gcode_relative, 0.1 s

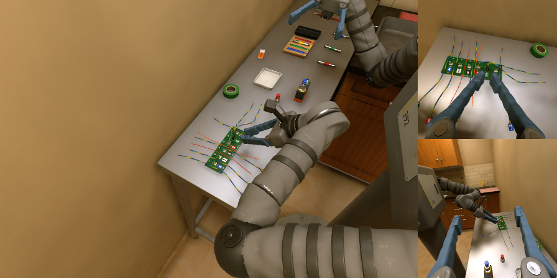R 318 -348 1137, 27 96 -7, 96 -27 5, 124. L 430 -69 918, 71 -17 -68, -23 -97 0, 13. Camera 364 403 1539, 23 -55 -80, -94 -33 -4

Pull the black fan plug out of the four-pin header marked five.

T2 G91 G1 X8.2 Y-1.9 Z-7.5
